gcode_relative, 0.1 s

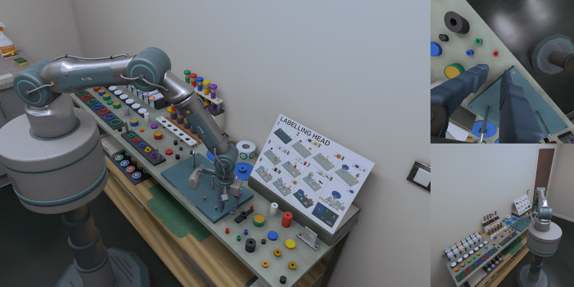R 374 -544 960, 0 0 -100, -45 89 0, 28. Base. Camera -255 -1111 1902, 57 56 -60, 71 -70 2

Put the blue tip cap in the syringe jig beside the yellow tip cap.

M100 (base) 8.2 -21.2 0.0
